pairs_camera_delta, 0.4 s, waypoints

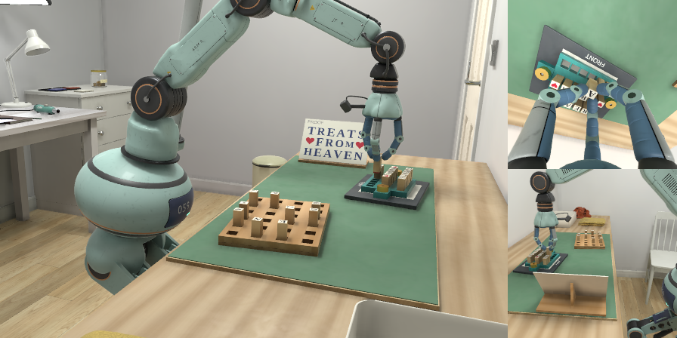R 301 -36 1186, -3 97 25, 46 -21 86, 16, tips 0 -16 146, 14 8 147, -14 8 147. Base. Camera 345, 3 -97 -24

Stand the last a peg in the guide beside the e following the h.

position x=+0 y=+22 z=+5 rotation rx=-0.1 ry=+0.0 rz=-0.1 grip=-15 thumb thumb_x=+0 thumb_y=+2 thumb_z=-1 index index_x=-5 index_y=-3 index_z=-2 middle middle_x=+5 middle_y=-1 middle_z=-2
